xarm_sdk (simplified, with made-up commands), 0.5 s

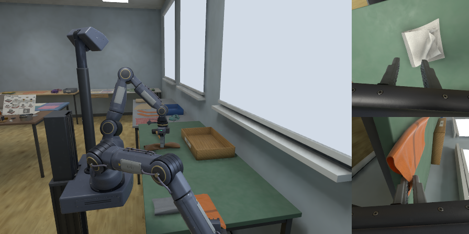R 505 -388 24, 31 90 -31, 0 32 95, 8. L 372 183 172, -3 -10 -100, 30 95 -10, 38. Base. Camera 198 -1098 688, 19 95 -25, 98 -20 0
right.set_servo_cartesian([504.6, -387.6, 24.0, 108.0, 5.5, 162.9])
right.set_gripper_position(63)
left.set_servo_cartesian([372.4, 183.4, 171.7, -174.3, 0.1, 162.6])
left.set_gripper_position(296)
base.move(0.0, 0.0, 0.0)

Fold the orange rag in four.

right.set_servo_cartesian([505.3, -362.7, 56.7, 126.6, 10.6, 165.8])
right.set_gripper_position(0)
left.set_servo_cartesian([372.5, 183.3, 171.9, -174.3, 0.1, 162.6])
left.set_gripper_position(300)
